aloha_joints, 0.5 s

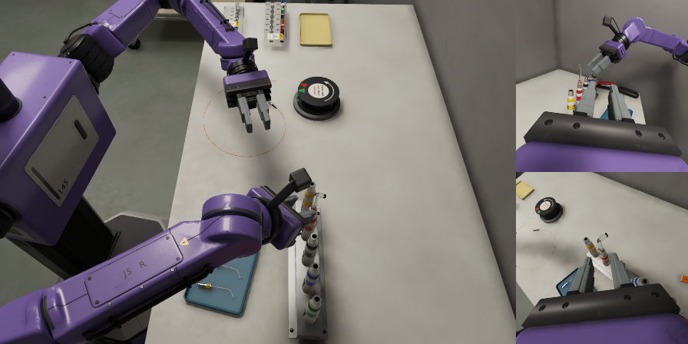R joints 124 35 66 83 116 56 -34, 634 -66 227, 40 59 -71, 83 -56 -1, 32. L joints 121 70 62 118 22 -22 89, 526 101 252, 42 -91 -2, -91 -42 0, 26. Torso joints 606. Camera 634 -388 816, -12 55 -83, 98 20 -1
[2.119, 1.215, 1.076, 2.068, 0.381, -0.390, 1.546, 0.27, 2.165, 0.616, 1.160, 1.441, 2.023, 0.978, -0.590, 0.34, 0.606]

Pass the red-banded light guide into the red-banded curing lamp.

[2.118, 1.215, 1.076, 2.067, 0.381, -0.390, 1.546, 0.27, 2.260, 0.714, 1.167, 1.490, 2.016, 1.102, -0.640, 0.34, 0.606]
